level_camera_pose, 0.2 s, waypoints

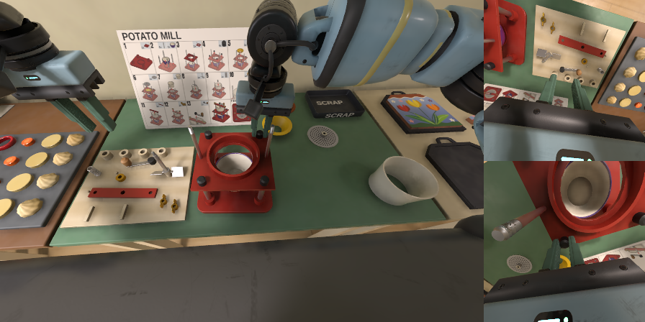R 46 302 292, 0 100 1, -99 0 10, 18. L -285 226 238, 1 100 -1, -100 1 -6, 31. Base. Head -4 56. Camera 450, 0 83 55, 100 0 0
R512575323500600501401500510018 L429557310501600499400501494031 B500500500 E500500

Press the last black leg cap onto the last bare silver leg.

R512576323500600500401500510030 L429557310500600499400500494031 E500499
